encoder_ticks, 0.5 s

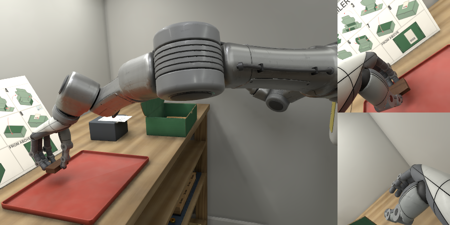R joints 45 34 -7 83 58 -47 66, 863 -257 1039, 37 89 -27, 92 -38 0, 37, tips 14 25 134, 25 77 135, 6 78 135, -11 78 131. L joints 77 79 -91 90 66 -45 60, 740 523 910, 1 0 -100, -96 -29 -1, 24, tips 15 -28 134, 25 -68 136, 7 -68 135, -12 -68 132. Torso joints 634. Base. Camera 87 921 1226, 55 -79 -26, -83 -56 -4
2565,2437,1972,2990,2709,1517,2802,37,14,25,134,25,77,135,6,78,135,-11,78,131,2921,2952,1018,3068,2794,1540,2725,24,15,-28,134,25,-68,136,7,-68,135,-12,-68,132,634,0,0,2048

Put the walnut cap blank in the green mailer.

2564,2436,1972,2989,2709,1519,2800,36,14,25,134,25,77,135,6,77,135,-11,77,131,2965,2961,1035,3222,2730,1423,2868,9,16,-40,131,24,-62,134,7,-66,134,-12,-66,131,636,0,0,2048
